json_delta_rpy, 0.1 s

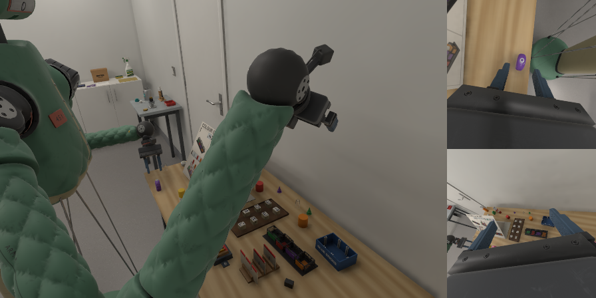R 765 -384 556, 56 63 -54, 63 -74 -22, 110. L 351 329 95, 9 -53 -84, -99 -17 1, 48. Base. Camera 500 -892 756, 15 89 -44, 98 -20 -7

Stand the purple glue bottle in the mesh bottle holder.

{"left": {"position": {"x": 1.2, "y": -5.2, "z": -10.0}}}
